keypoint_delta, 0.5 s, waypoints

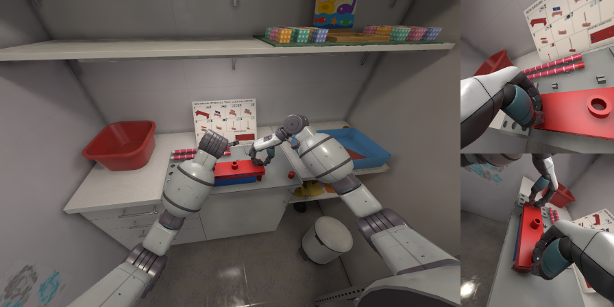R 155 558 552, 1 100 -1, -98 1 22, 25, tips 21 35 153, 30 81 155, 6 80 155. L -108 554 520, 0 100 -1, 57 -1 -82, 27, tips 21 -31 154, 30 -78 155, 6 -80 155. Base. Head -8 42. Camera 1551, 0 67 74, 100 0 0

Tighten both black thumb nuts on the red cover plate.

R497500499467500489533499515t501511497i500490497m500495498 L499501497461500512538500484t501494499i500507499m500506499 B500500500
